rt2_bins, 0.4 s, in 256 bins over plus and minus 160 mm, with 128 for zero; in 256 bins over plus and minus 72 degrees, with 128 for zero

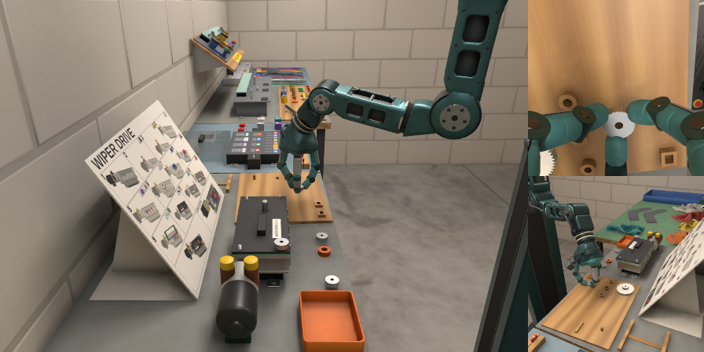R 416 -24 903, 0 0 -100, -97 26 1, 19, tips 0 -16 151, 17 10 153, -16 9 152. Base. Camera 124 873 1329, 36 -85 -39, -92 -39 -2

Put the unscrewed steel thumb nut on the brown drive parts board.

0 129 128 108 128 128 128 249 128 126 130 131 130 131 125 130 131 128 128 128
